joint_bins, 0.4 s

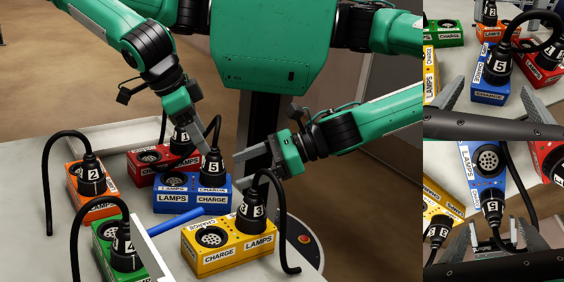R joints 113 37 -114 99 -48 61 -60, 566 -86 160, -15 47 -87, -95 -31 0, 76. L joints 99 40 -119 114 -35 5 -60, 550 -3 88, 20 -88 -44, -98 -22 0, 90. Torso joints 583. Camera 1325 69 567, -87 -15 -47, -20 98 5

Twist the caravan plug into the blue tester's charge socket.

139 131 139 121 136 148 131 176 152 135 125 136 133 137 140 209 128
